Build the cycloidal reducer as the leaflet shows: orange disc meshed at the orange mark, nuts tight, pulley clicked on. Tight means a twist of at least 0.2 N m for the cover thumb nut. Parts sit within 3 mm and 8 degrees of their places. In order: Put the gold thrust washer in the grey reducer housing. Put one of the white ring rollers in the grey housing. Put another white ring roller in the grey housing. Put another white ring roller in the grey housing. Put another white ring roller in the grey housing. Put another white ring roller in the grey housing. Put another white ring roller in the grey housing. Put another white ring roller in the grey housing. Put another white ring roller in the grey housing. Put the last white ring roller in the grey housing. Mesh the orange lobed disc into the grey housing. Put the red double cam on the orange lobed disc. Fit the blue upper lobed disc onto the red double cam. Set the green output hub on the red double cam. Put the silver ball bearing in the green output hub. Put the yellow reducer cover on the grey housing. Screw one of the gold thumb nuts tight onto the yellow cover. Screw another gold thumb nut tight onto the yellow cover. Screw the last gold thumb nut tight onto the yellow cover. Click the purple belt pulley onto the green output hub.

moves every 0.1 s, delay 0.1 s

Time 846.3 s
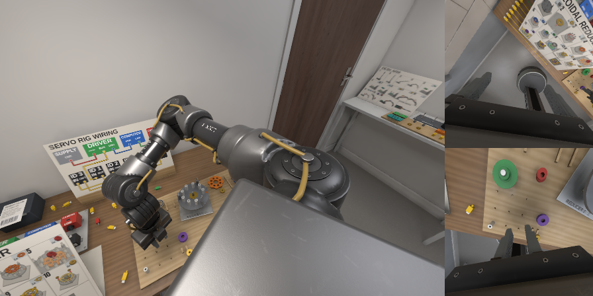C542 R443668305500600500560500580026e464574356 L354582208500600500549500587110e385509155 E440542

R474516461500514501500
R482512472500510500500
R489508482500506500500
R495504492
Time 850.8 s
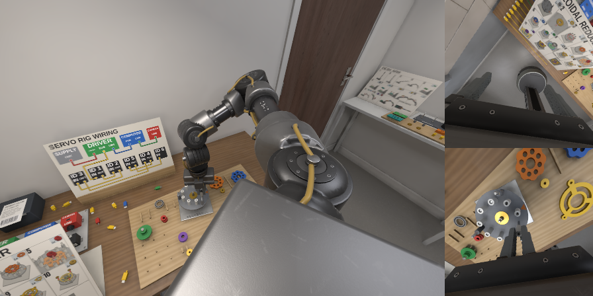C542 R478660355500600500600500508012e523562382 L354582208500600500549500587110e385509155 E440542

R500504500
R500505500
R500505500
R500506500
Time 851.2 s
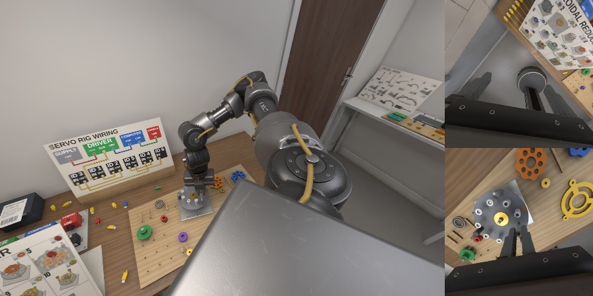C542 R478662355500600500600500508012e523563382 L354582208500600500549500587110e385509155 E440542

R500505500
R500505500
R500505499
R500505499
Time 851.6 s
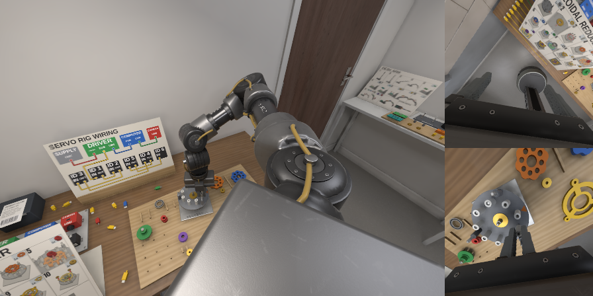C542 R478664355500600500600500508012e523564382 L354582208500600500549500587110e385509155 E440542

R500505500
R500505500
R500505499
R500505499
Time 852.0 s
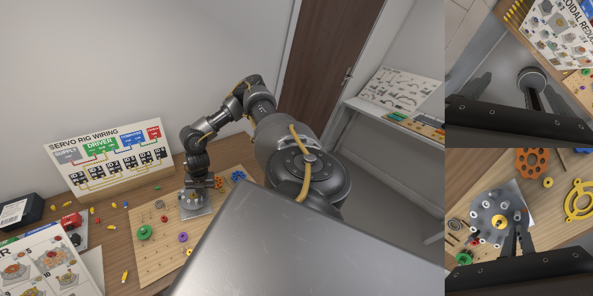C542 R478666355500600500600500508012e522565382 L354582208500600500549500587110e385509155 E440542

R500504500
hold
R500501500500501500515
R500500500500501500506
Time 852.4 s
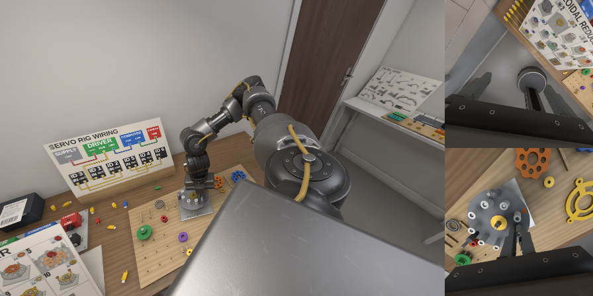C542 R477667355500600500600500508012e522566382 L354582208500600500549500587110e385509155 E440542

R500500500500500500500
R500500500
hold
hold
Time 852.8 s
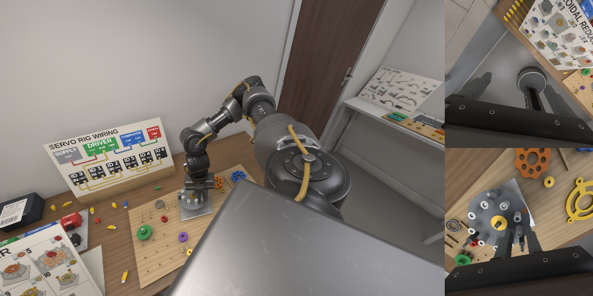C542 R477667355500600500600500508018e522566382 L354582208500600500549500587110e385509155 E440542

hold
hold
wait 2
R500492500
R500483500
